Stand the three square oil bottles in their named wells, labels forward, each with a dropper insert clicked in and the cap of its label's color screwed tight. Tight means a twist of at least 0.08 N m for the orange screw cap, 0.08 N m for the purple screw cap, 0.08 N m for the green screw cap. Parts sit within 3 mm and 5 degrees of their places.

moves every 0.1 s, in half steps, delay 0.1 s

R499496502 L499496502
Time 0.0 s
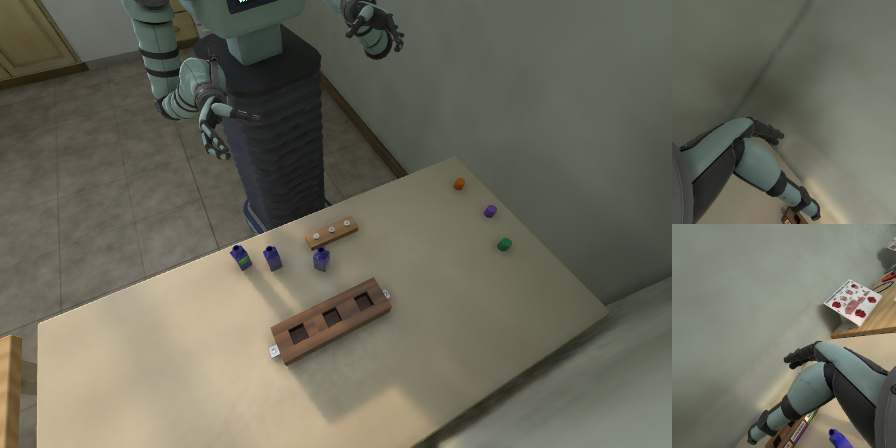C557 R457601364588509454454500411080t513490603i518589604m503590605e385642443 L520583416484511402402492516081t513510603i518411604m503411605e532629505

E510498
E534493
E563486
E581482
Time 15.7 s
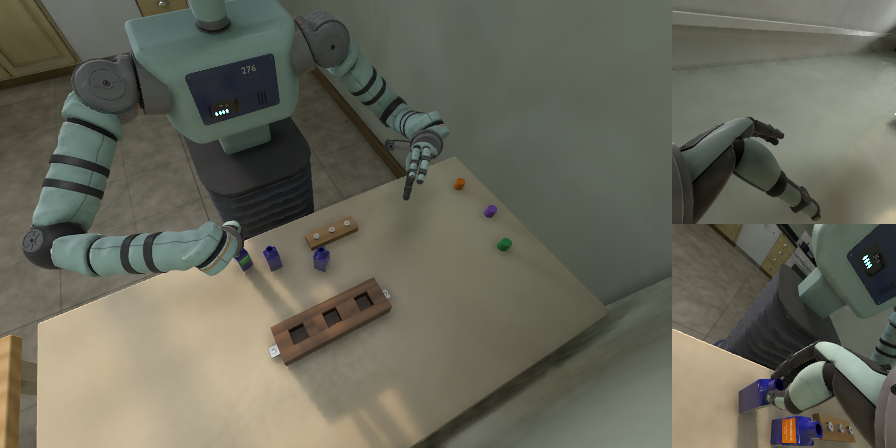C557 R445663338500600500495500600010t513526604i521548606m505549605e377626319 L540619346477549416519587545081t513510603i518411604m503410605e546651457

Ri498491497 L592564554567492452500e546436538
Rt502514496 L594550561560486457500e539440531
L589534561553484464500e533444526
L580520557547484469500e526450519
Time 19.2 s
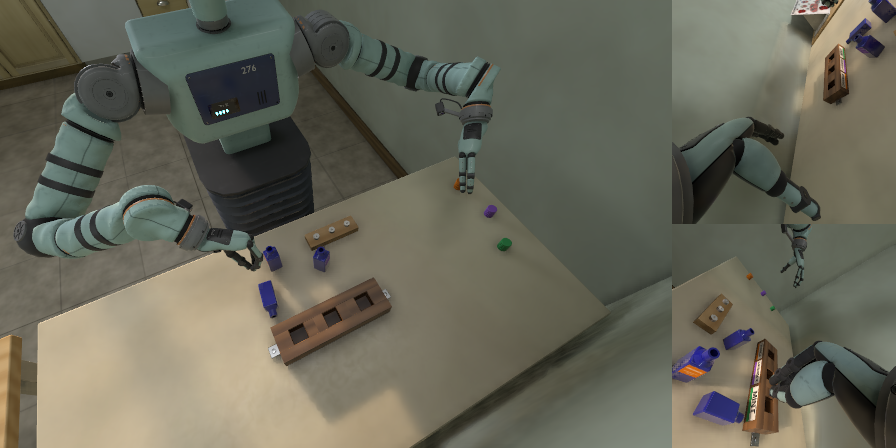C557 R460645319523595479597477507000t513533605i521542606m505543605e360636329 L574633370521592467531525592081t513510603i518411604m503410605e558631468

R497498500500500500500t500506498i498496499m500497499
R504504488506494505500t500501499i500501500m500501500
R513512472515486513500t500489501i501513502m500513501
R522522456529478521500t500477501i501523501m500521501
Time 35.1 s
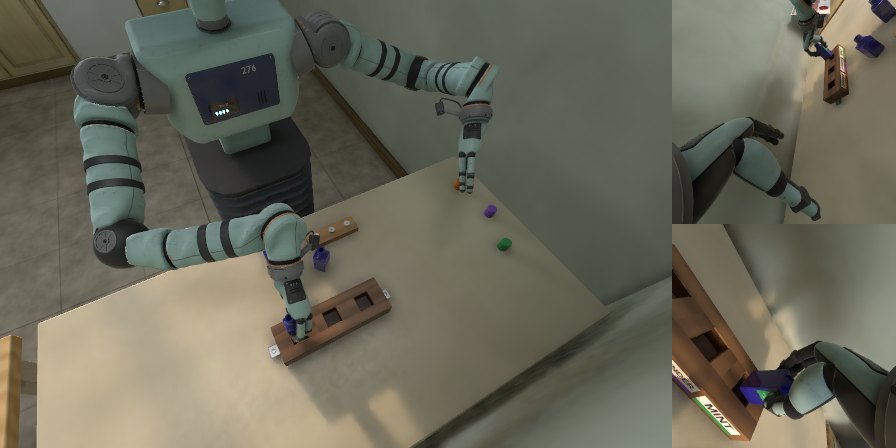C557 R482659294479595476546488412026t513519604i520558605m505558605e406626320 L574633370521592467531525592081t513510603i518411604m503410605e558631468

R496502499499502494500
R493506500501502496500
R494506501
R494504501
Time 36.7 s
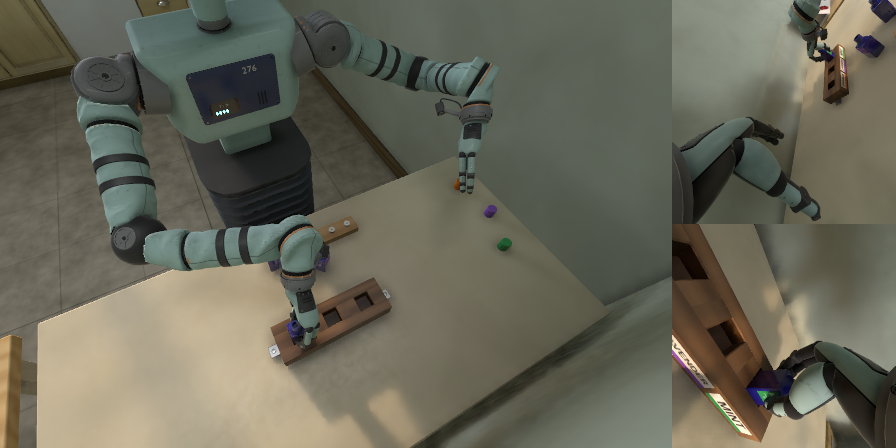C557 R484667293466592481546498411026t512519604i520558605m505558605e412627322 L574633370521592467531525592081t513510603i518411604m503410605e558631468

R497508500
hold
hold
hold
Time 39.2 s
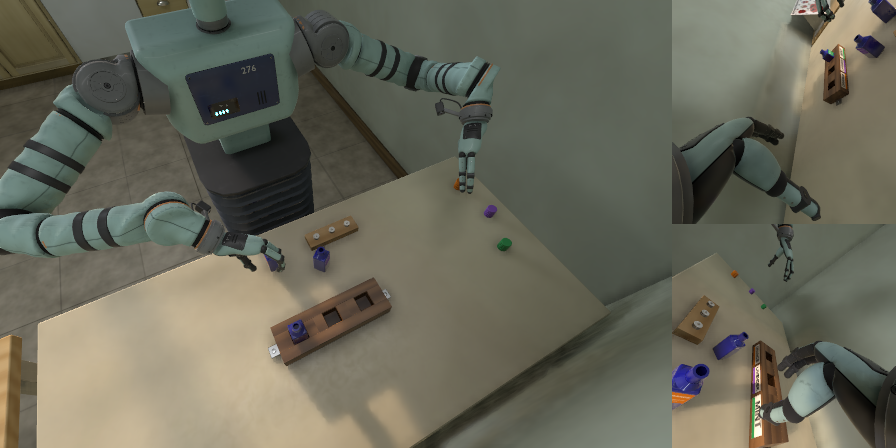C557 R464649324529595491595472510046t512509605i520569605m505569605e356613321 L574633370521592467531526591081t513510603i518411604m503410605e558631468

R464504553518434503500
R472510549518440503500
R487518535513460502500
R499524519508482503500
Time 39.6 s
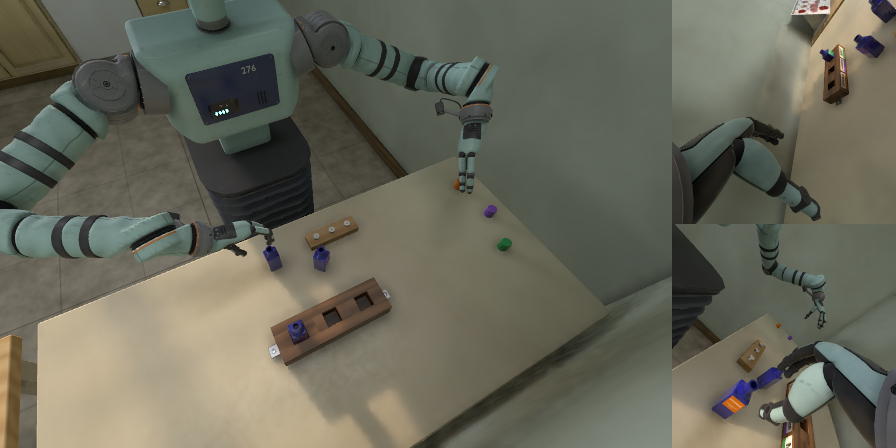C557 R458651334527596513585471544046t512509605i520569605m505569605e356612321 L574633370521592467531525592081t513510603i518411604m503410605e558631468

R500518510503494502500
hold
hold
hold
hold
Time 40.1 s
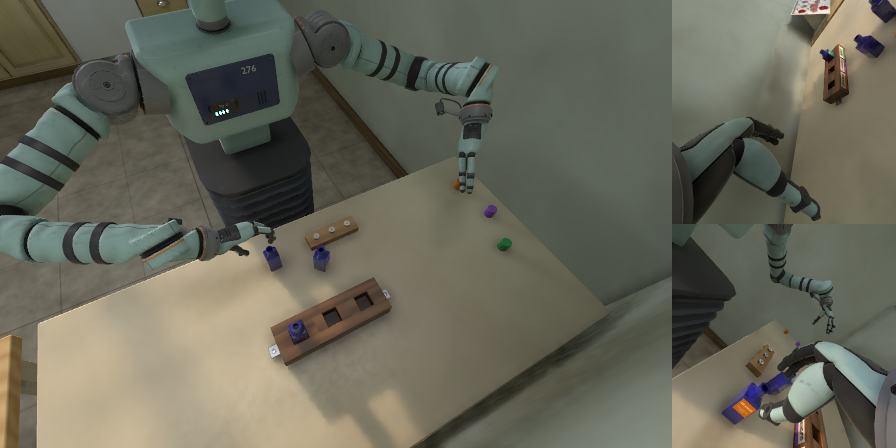C557 R458654335525596515584471546046t512509605i520569605m505569605e357614321 L574633370521592467531525592081t513510603i518411604m503410605e558631468

R505520504
R511544508498498499500
R515558511
R515562511t500503500i500497500m500497500
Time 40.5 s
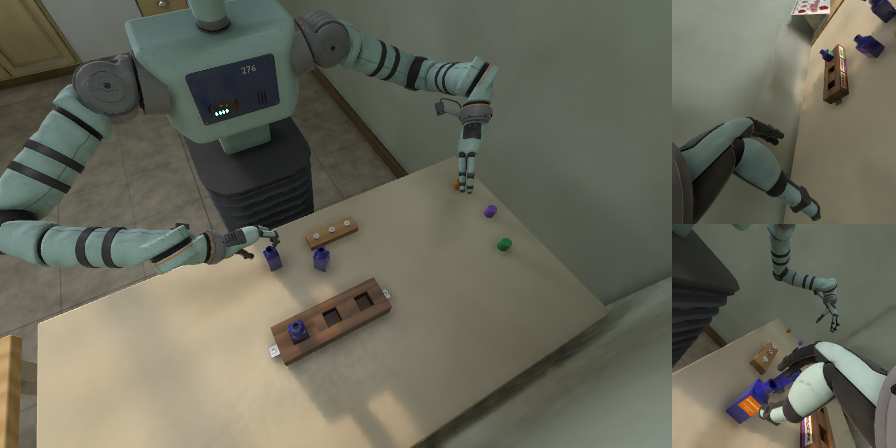C557 R461662337525596515583471547046t512509605i520569605m505569605e360620322 L574633370521592467531525592081t513510603i518411604m503410605e558631468

R511552508500500500500t500505500i500495500m500495500
R508536506i500495500m500495500
R504516505t500504500i500495500m500495500
Rt500504500i500495500m500495500
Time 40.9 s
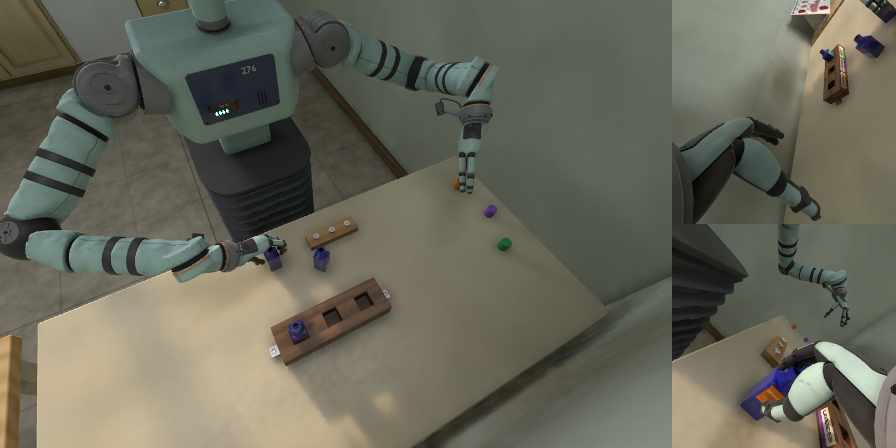C557 R463671338525596515583471547037t513514605i520564605m505564605e362626323 L574633370521592467531525592081t513510603i518411604m503410605e558631468

Rt500505500i500495500m500495500
Ri500495500m500495500
Rt500501500i500499500m500499500
Rt501507499i499497500m500497499
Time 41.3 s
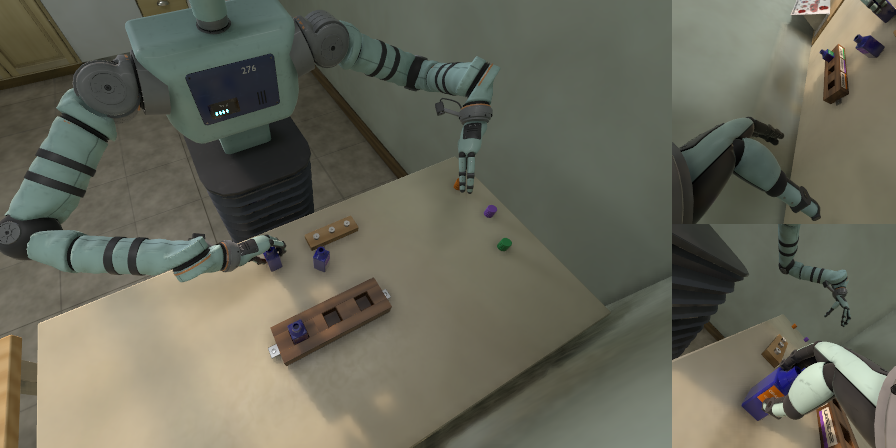C557 R463671338525596515583471547031t513516605i520560605m505560606e362626323 L574633370521592467531525592081t513510603i518411604m503410605e558631468

Rt501514497i499495499m500495498
Rt501519495i499492498m500492497
hold
R499498502t501518495i499490497m500490497
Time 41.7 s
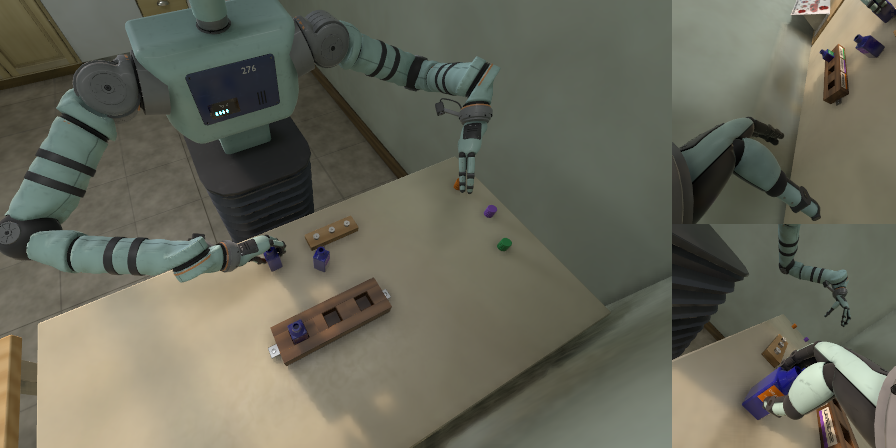C557 R463671338525596515583471547028t513518604i520559605m505559605e362626323 L574633370521592467531525592081t513510603i518411604m503410605e558631468

R500494500500502500500i499490498
R506476499498506499500
R516456494498516499500
R541438480494540498500e516468482
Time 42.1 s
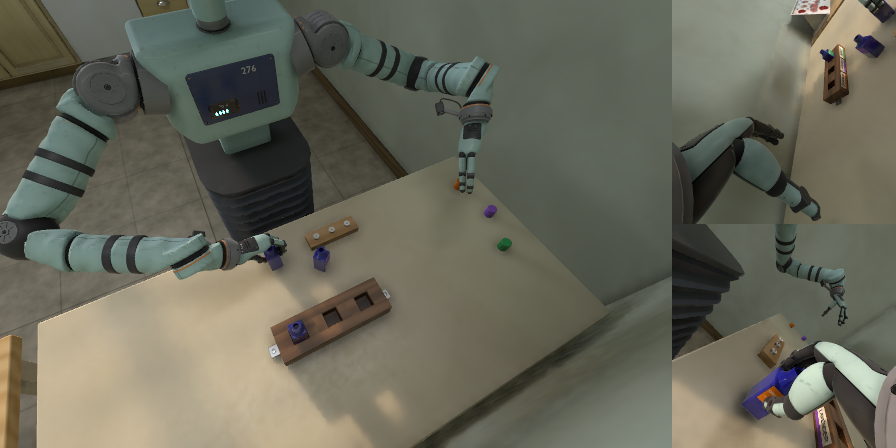C557 R465667337526596512586471542028t513518604i520558605m506559605e363623322 L574633370521592467531525592081t513510603i518411604m503410605e558631468

R565430471491562496500e534484483
R582438468493572493500e556530494
R590450464495580489500
R592468458498584486500
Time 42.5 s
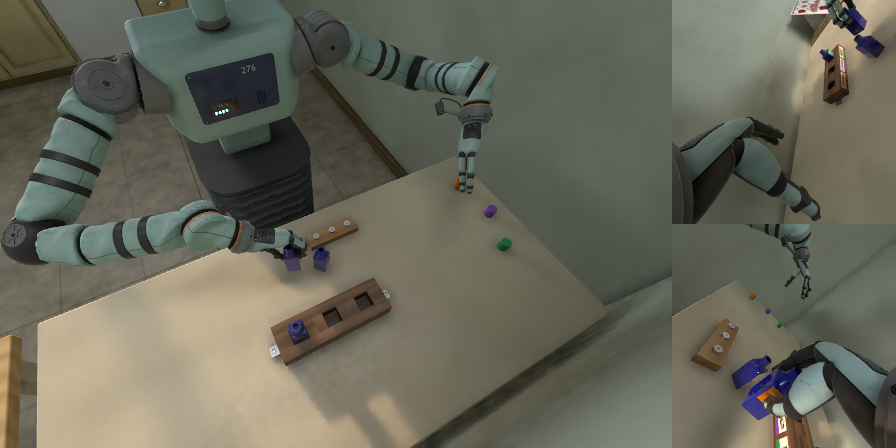C557 R483655329531595493595469496028t512518604i520558605m506558605e375627320 L574633370521592467531525592081t513510603i518411604m503410605e558631468

R592482458500584483500
R591494459503582482500
R591502459506582482500
R588510460507578483500
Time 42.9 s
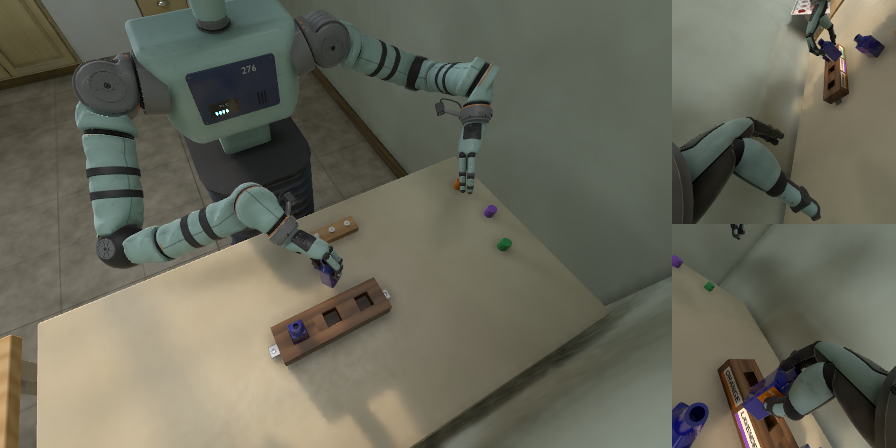C557 R504653319532592477571461441028t512518604i520558605m506558605e402644331 L574633370521592467531525592081t513510603i518411604m503410605e558631468

R580516464509570484500e626520568
R552522479505548489500e584504548
R526526491502526494500e542502528
R507516497t503519495i499492498
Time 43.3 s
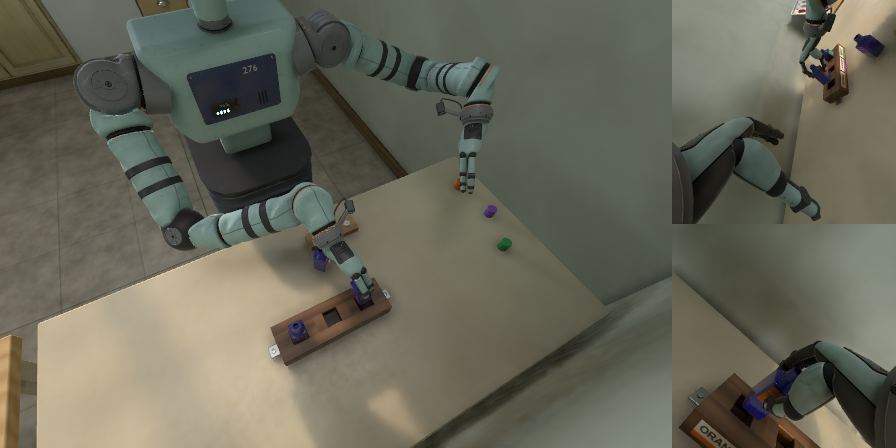C557 R517658313529591470541460418028t512518604i520558605m506558605e421647342 L575633370521592467531525592081t513510603i518411604m503410605e558631468

R497504500
hold
R497498500
hold
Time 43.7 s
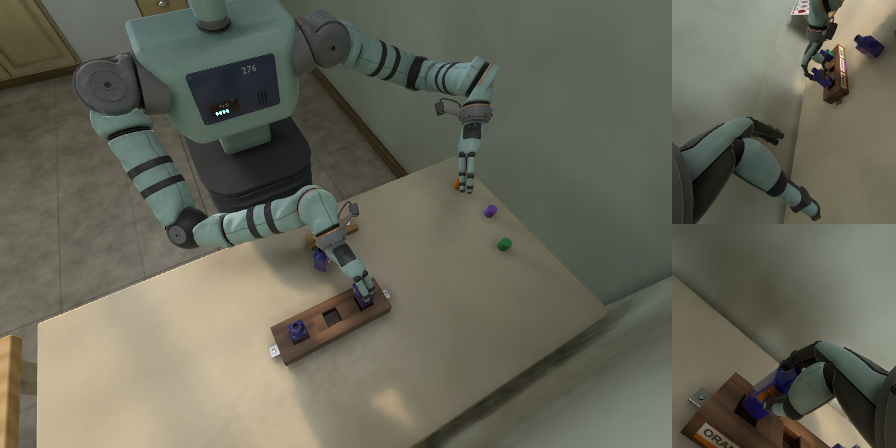C557 R517659313530591470540460418028t513518604i520558605m506558605e421647342 L574633370521592467531525592081t513510603i518411604m503410605e558631468

R497496500500502500500
hold
hold
hold
R500500500504498501500
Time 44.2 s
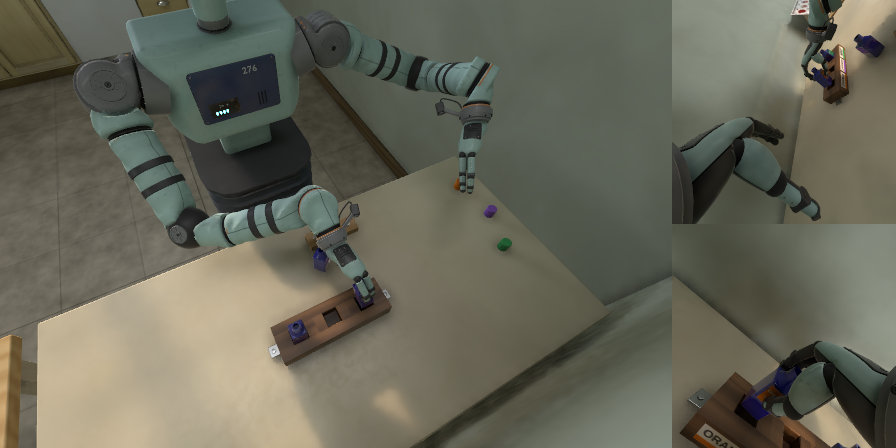C557 R517659313529591470539460417028t513518604i520558605m506558605e422647342 L574633370521592467531525592081t513510603i518411604m503410605e558631468

R501502498508498503500
R500504497
R498504499
R493502503t501519496
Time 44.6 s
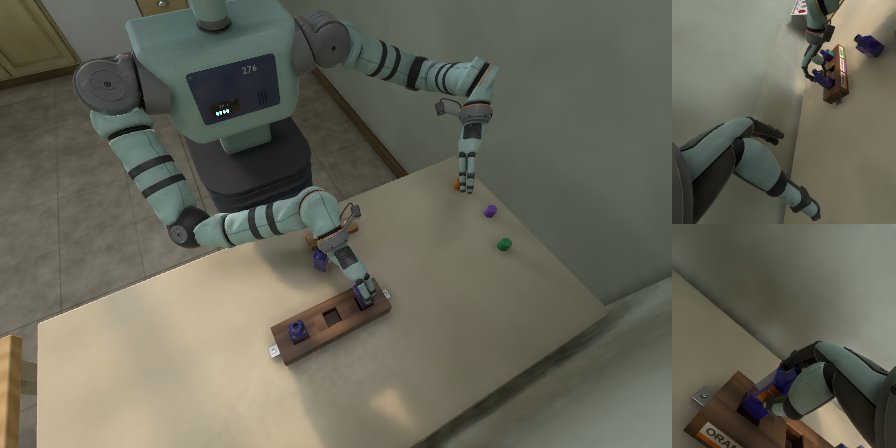C557 R517661312528592473541463416028t513518604i520558605m506558605e422647342 L574633370521592467531525592081t513510603i518411604m503410605e558631468

R489500505
R493502503504500505500
R500504500505500511500
R506504499505500514500
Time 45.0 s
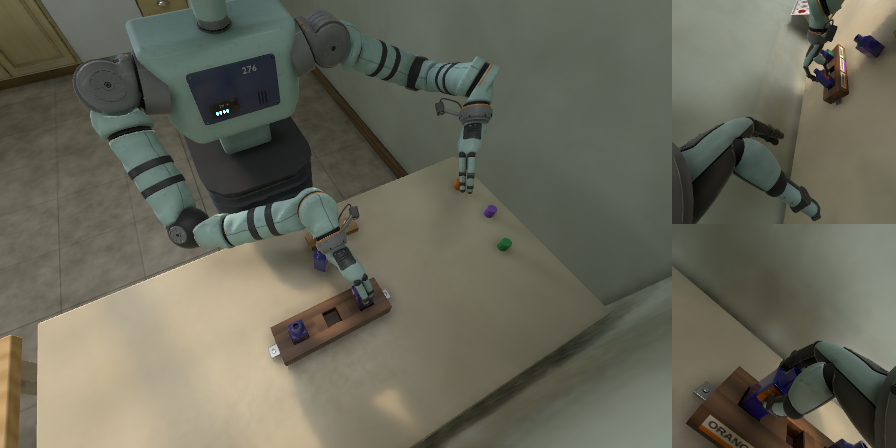C557 R516662313525593474542466416027t513518605i520558605m506558605e423647343 L574633370521592467531525592081t513510603i518411604m503410605e558631468

R506506499503500512500
R504506501503500512500
R504502498503500510500
R504504498503500510500
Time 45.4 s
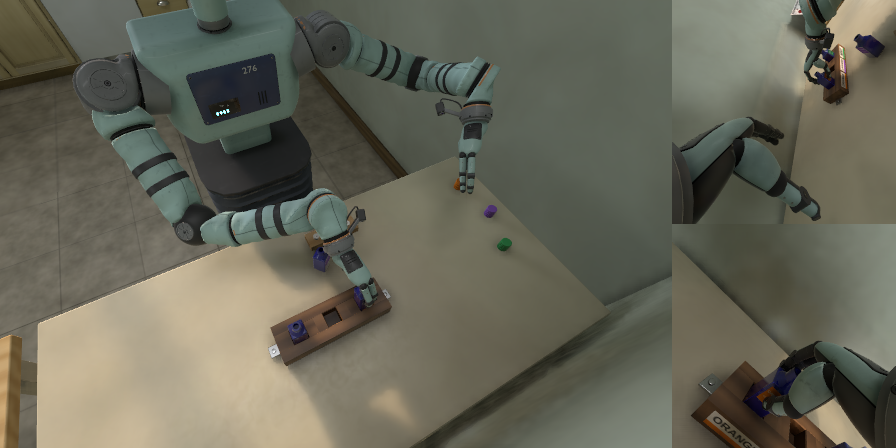C557 R518664312516596477545472415028t513518605i520558605m506558605e427644343 L575633370521592467531525592081t513510603i518411604m503410605e558631468

R502506501503500507500
R499506502
R497506500
R496506499
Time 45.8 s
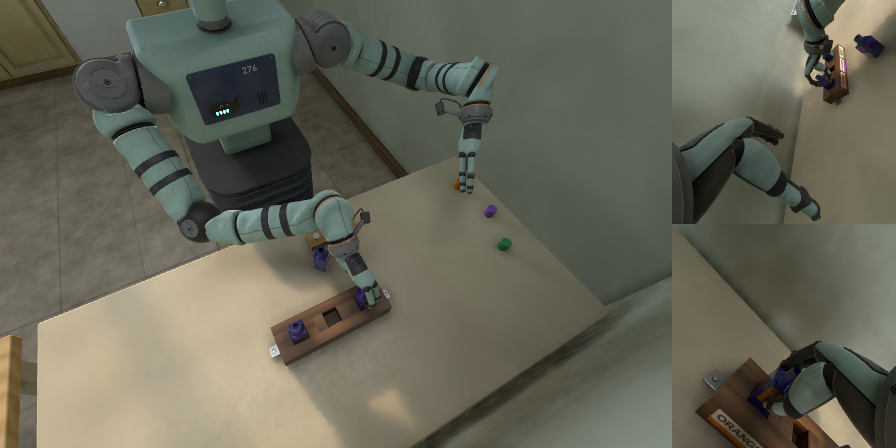C557 R519666312512597478546475415028t513518605i520558605m506558605e428644344 L574633370521592467531525592081t513510603i518411604m503410605e558631468

R497506500
hold
R497498500t500519495m499492498
hold
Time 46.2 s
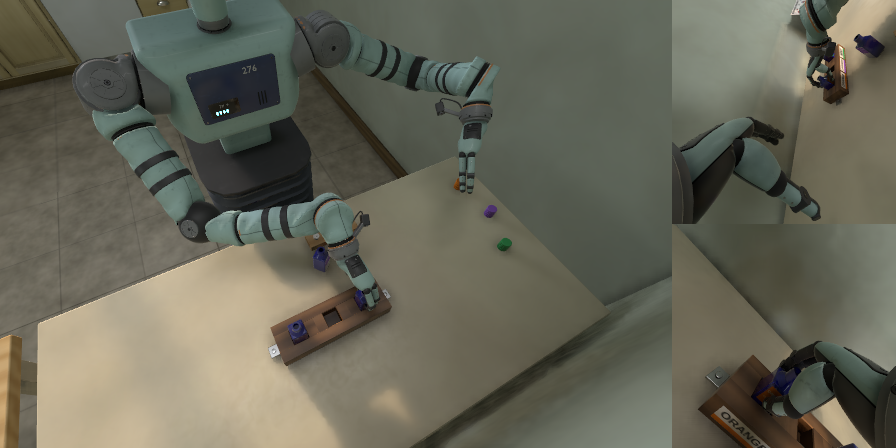C557 R519668312513597478546475415028t513518605i520558605m506558605e428644344 L574633370521592467531525592081t513510603i518411604m503410605e558631468

hold
hold
hold
Li501500500m501500500
Li502500500
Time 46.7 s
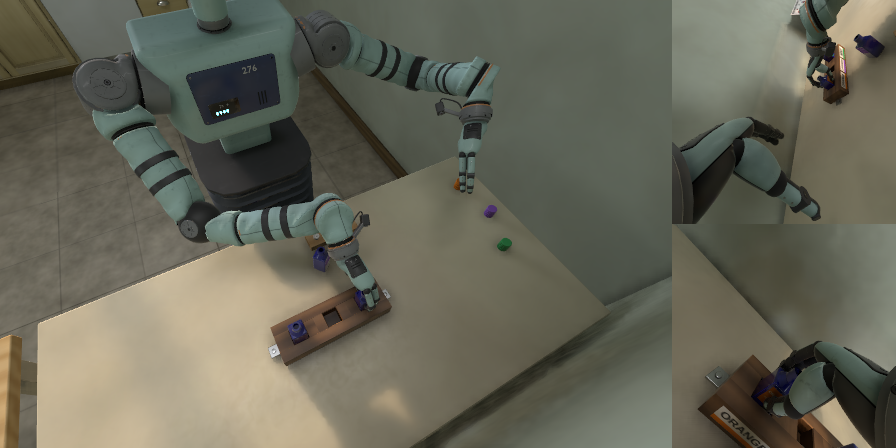C557 R519668312513597478546475415028t512518605i520558605m505559605e428644344 L574633370521592467531525592081t513510603i519411604m505410605e558631468

Lm502500500
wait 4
R497496500500496500500t501514497i500494499m500494498
Rt500504500i500498500m500498500
R497494500t500499500i500501500m500501500
